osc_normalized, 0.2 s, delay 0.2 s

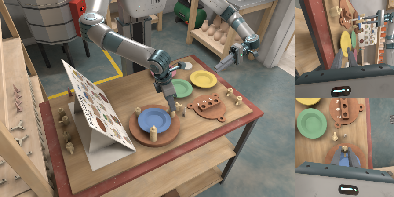R 771 -214 929, 6 26 -96, 97 -23 0, 26. L 611 190 886, 3 -91 -41, 1 -41 91, 21. Base. Camera 1323 -612 1640, -64 32 -70, 45 89 -1

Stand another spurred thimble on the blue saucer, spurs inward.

[-0.002, 0.003, -0.006, 0.001, 0.005, -0.014, 0.31, 0.000, 0.000, 0.000, 0.000, 0.000, 0.000, 0.68, 0.000, 0.000, 0.000]
